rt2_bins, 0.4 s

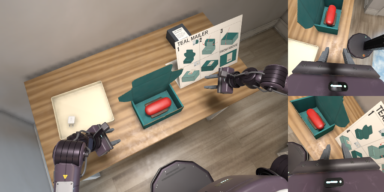R 515 -248 222, 51 34 -79, 81 -51 31, 36. L 479 255 219, 7 -53 -84, -99 -11 -1, 45. Base. Camera 296 206 1025, 34 -17 -93, -45 -90 0

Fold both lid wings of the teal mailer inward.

0 173 153 135 117 162 172 171 189 106 138 148 133 117 171 128 128 128
